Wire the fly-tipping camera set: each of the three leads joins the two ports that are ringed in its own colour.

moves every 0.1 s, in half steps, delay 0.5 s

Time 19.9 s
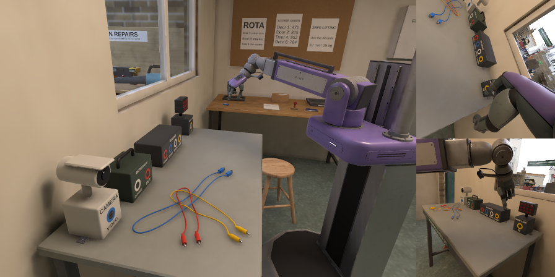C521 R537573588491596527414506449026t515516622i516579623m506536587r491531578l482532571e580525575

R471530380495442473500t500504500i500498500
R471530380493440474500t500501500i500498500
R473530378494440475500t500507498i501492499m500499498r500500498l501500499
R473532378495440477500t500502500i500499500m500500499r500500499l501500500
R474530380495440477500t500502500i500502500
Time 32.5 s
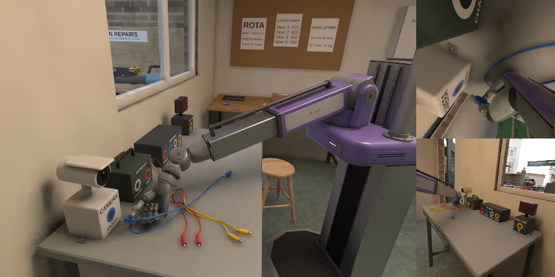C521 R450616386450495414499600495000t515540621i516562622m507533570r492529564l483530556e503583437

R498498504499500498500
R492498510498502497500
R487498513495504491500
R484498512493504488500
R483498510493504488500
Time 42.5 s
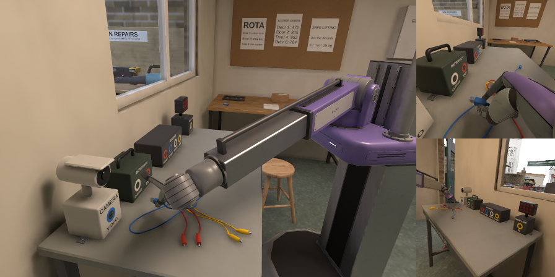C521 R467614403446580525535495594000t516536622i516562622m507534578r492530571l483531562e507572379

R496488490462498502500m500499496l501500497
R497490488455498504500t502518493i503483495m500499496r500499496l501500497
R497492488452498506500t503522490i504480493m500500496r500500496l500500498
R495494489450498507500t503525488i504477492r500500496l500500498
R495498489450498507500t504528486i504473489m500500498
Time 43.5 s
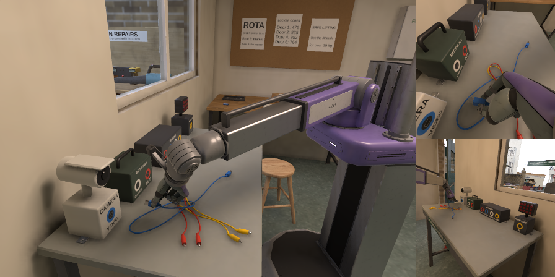C521 R465611397442580485533540585000t517537622i518560622m507533571r492529565l483531557e509559392

R491508489451498516500t502534481i507466484
R489510490452498518500
R487512489453498519500
R484514489453496519500
R480516491454496521500
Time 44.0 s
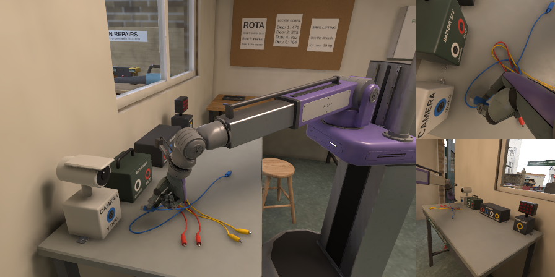C521 R462612392435560454526575561000t518538621i516560622m507533570r492529564l483531557e512558407

R478516495460498520500
R477514497468500517500
R475514501481500511500
R473512502490500506500t503532483i506468486
R483508503t501524489i504476491m500500499l501500499
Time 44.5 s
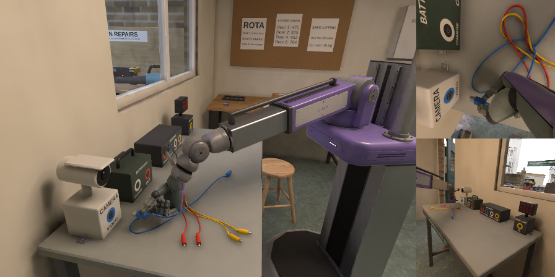C521 R458613388429526434512596525000t517538622i516560622m507533570r492529564l483531557e516567421

Rt500517493i503483495r499500498
R501498502l501500500
Rt502518493
hold
hold
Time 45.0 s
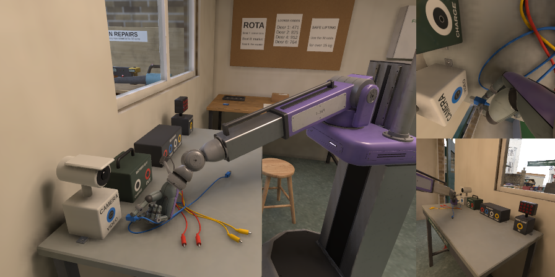C521 R451616387427505431502600505000t517538622i516561622m507533570r492529564l483531557e513578427

R492500502495500496500
R484500505490500495500
R480500505483502492500
R483500503480502491500
R483500503483502492500
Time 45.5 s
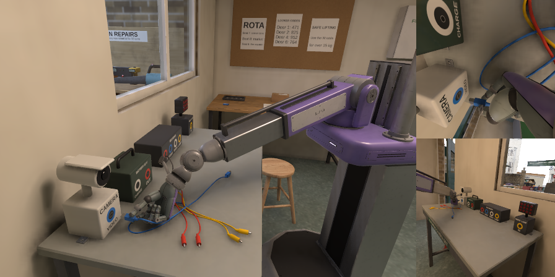C521 R451616387427505431502600505000t514537622i517560622m507532570r492529563l483531556e512579428

R482498504488500496500
R484498505493500497500
R489498505
R492498502
R492500502
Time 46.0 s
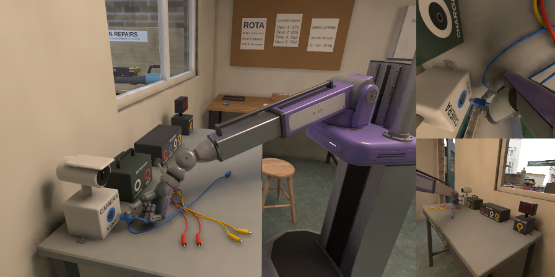C521 R447616388427502432508599494000t514537622i517560622m507532570r492529563l483531556e508580430

R495500503
R495498503
R497498502
hold
Rt504522490i503479493r500500499l500500501
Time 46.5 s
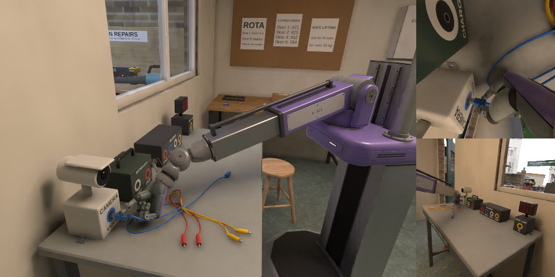C521 R443616389427500432510599490000t514537622i517560622m507532570r492529563l483531556e503581432

Rt504526488i503476491
Rt505529486i504473489
Rt506531483i503469486
Rt506533481i504466484
Rt506531483i505468486
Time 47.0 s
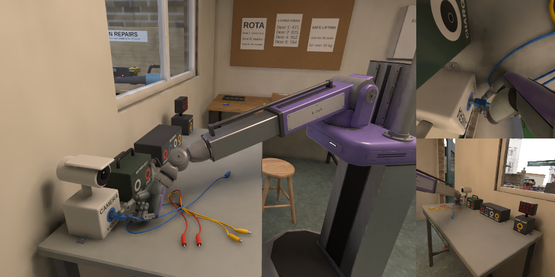C521 R442616389427500432510599490000t514537622i517560622m507532570r492529563l483531556e502581432

R498498501t506526487i505474490
R497496502501500497500t507531483i506469486
R492494502499500494500t508535480i507464483
R489494502498502489500t508538477i508461480
R488494503497502488500t509541473i509457476
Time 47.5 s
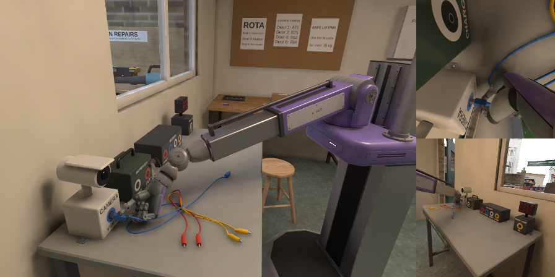C521 R442616389427500432510599490000t513538622i516560622m507532570r492529563l482531556e502581432

R488494503497500488500
R488492503497500488500
R485492502498500489500
R484492500498500492500
R482494502497500495500
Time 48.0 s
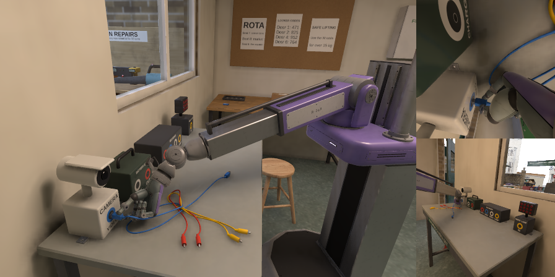C521 R441616389427504432515598489000t512539622i516561622m507533570r492529563l482531556e500579432

R484494500498500497500
Rt513535477
R490496499500500500500
hold
hold
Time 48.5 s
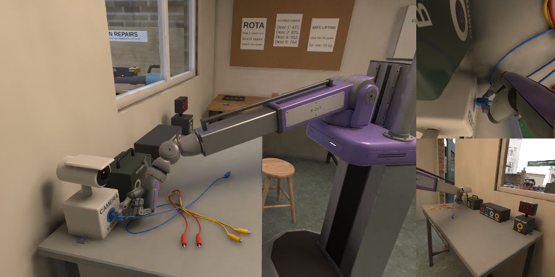C521 R439615389428510432525596487000t509544620i516565623m507533570r492529563l482531556e495576433

R497498499
R503500498499500503500
R508502498501500509500
R511502498502502515500
R507500500503502512500t510533478i508456478
R504500500t508529483i506463484
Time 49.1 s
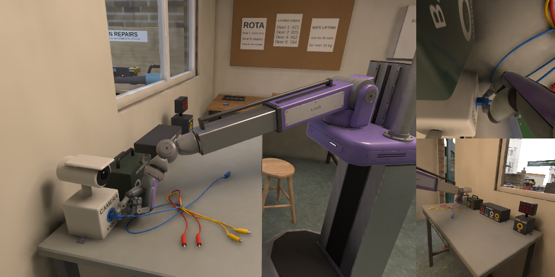C521 R438615390428511431527595487000t509544619i516565623m507533570r492529563l482531556e493576433

Rt509531480i507459480
Rt510535477i508455477
Rt510537475i508454475
hold
hold
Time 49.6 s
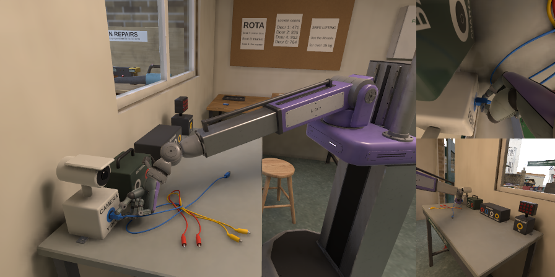C521 R439615390427507432520597487000t511543620i516564623m507533570r492529563l482531556e497577433

Rt509533479i507458479m500500501r500500501l501500502
Rt506515491i503475491m500501507r500500504l501500506
Rt504492500i499497499m500502513r499501508l500501511
Rt503484501i498506500m500503514l500501509
Rt503484501i498509501
Ri498508501m499502506r500501503
R501498502t500496500i499503500r500501503l500501502
Ri500499500r500501503l500501502
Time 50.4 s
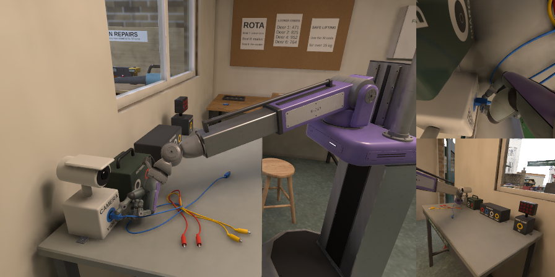C521 R439615389427507432520597488000t512540621i517562622m507533573r492529567l483530559e497577433

Rr500501503l500501502
Rl500501502
Rl500501504
Rr500500501
Rl500500502
R503498501t500501501i500496500
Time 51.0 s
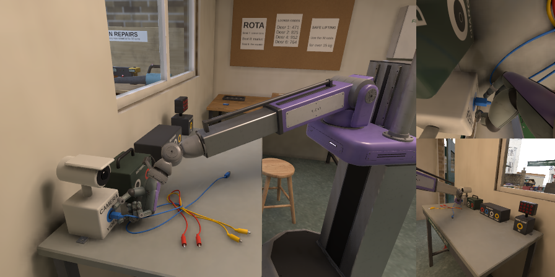C521 R439615389427506432520597488014t515524621i515570623m506536587r491531575l482532567e497577433

R507500500501498506500t500504501
R512502497503496512500
R514504496503494520500t501504499i501495499m500500499r500500499
R515504498504494526500t501510497i502488498m501499496r500499497l501500498
R515504498503494524500t500501500i500501500m501500500r500500499l500500501
R515502498503496517500m500500501
R511500498501498509500r500501501
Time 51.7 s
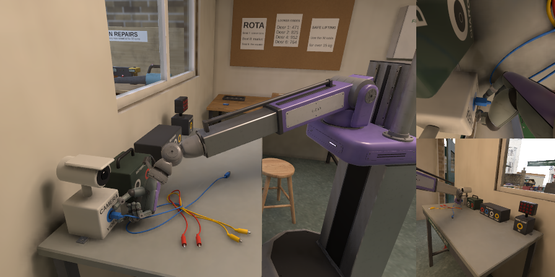C521 R440615389427506432519598488011t515526622i515567623m506536587r491531578l482532570e497578433

Rl501501502
hold
Ri500499500
hold
R505502501500498504500r499500500
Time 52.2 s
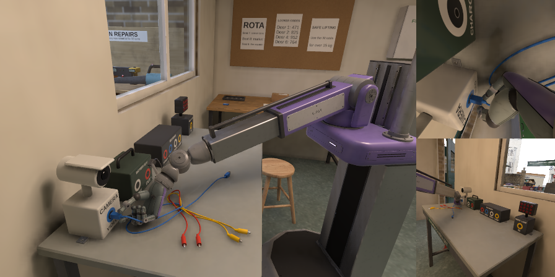C521 R443616388430495429502600492004t515531622i516565623m507536586r491531577l482532570e503583433

R507506500502494511500
R505506501502494511500
R504502502501498506500r500500499
hold
hold
hold
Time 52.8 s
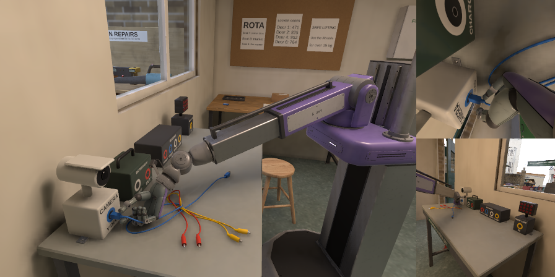C521 R443616388431494428500600492006t515530622i515565623m506536587r491532578l482532571e504583433

Rt500504500i500496500l501500500
Rt500506500i501495499
Ri501495499
Rt500505500i501496500
Rt500504500i499503501
Rt500504500
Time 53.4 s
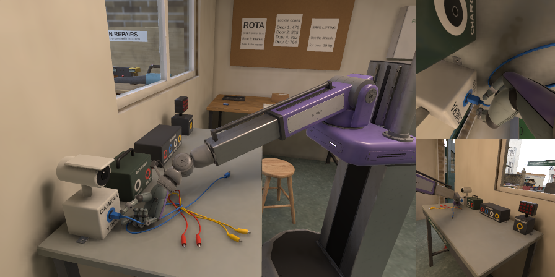C521 R444617388433491427495600493006t515530622i515565623m506536587r491532579l482532571e505585433

Rt500505500i499500500
Rt500505499i501496499
Rt500506499
Rt500506499i501497499
Ri499504501
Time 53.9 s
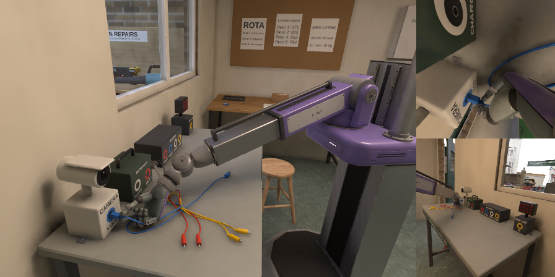C521 R444617388433491427495600493000t515537622i516560622m506536587r491532578l482532571e505585433

Rt500505498i499505501l501500500
Rt501512495i500497500m500498496r500499496l501500497
Rt502521491i502486496l502499496
Rt502522490i502484495m501498496r501499496
Rt502523491i502486496m501498496r501499496l502499496
Rm501498496r500499496l502499496
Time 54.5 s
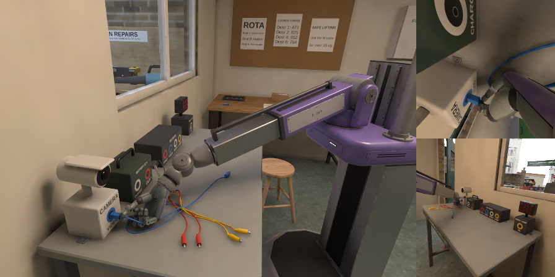C521 R444617388433491427495600493000t515539623i517559622m506537587r491532578l482532571e505585433

Rm500498496r500499496
Rt502524490i502485495m500498496r500499496l501500496
Rt502525490m500498496r500499496l501500496
Rm500498496r500499496
Rm500498496r500499496l501500497
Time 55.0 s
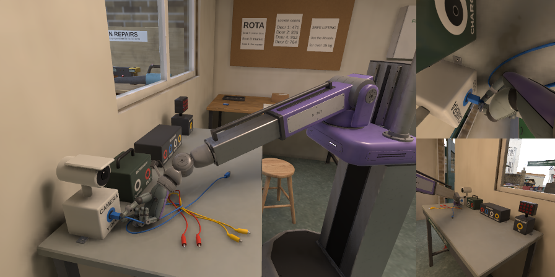C521 R444617388433491427495600493000t515541622i516558621m506536585r492530574l483531566e505585433

R498498501500500496500t502525489i503484495m500499496r500500496
R494496501498502489500
R491494501498504489500m501499496r500500497l500501499
R489494502496504490500
R488494503498502492500m500499496r500500497
R486496504499500494500
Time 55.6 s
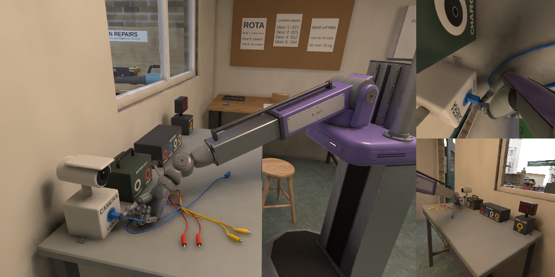C521 R444617388433491427495600493000t515542624i516558621m506537582r492528568l483530559e505585433

hold
R489496505
hold
hold
R497498502
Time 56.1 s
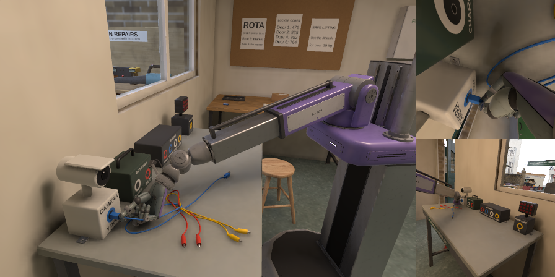C521 R443616387431496427503600491000t514543623i517558622m506537579r492529565l483531557e503583433

R503500501
R506502499500502504500
R509502499501502506500
hold
R503500501m501499497
R502500499501500502500
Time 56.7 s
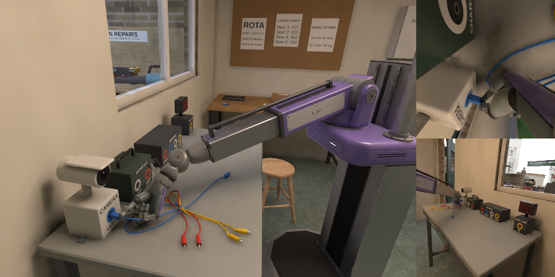C521 R443616388432497427505599491000t512543623i517558622m506537578r492529565l483531557e502582433

hold
hold
R503500501
hold
Rt503521490i501486495m500499499r500500499l500500501
